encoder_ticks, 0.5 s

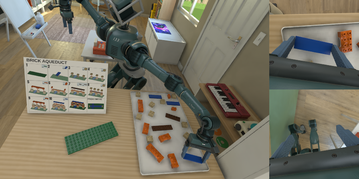R joints 149 47 -117 108 -49 98 -126, 359 -212 1074, 0 0 -100, 0 -100 0, 110. L joints 111 103 -93 31 -98 77 -29, 127 876 847, 25 24 -94, 70 -71 0, 95. Torso joints 267. Base. Camera 645 895 1526, -52 -54 -66, -80 57 17
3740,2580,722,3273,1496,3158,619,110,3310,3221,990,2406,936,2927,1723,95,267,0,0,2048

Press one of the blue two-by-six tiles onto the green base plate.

3740,2581,722,3274,1496,3158,619,110,3352,3251,990,2497,887,2954,1766,85,267,0,0,2048
